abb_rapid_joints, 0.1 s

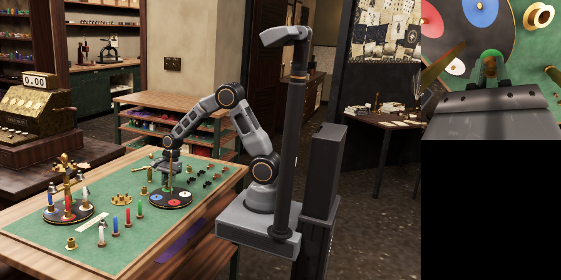R joints -3 25 113 15 41 -98, 479 55 63, 1 17 -98, 100 0 1, 22. Torso joints 526. Base. Camera -301 1276 731, 41 -86 -30, -90 -44 4
MoveAbsJ [-3.2,25.4,113.1,15.1,41.2,-98.1], vmax, fine, tool0;
g_MoveTo 22.0;
Set_torso [525.7];
Set_base [0.0,0.0,0.0];

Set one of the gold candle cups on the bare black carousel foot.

MoveAbsJ [-3.2,26.0,113.5,15.2,39.9,-98.4], vmax, fine, tool0;
g_MoveTo 0.3;
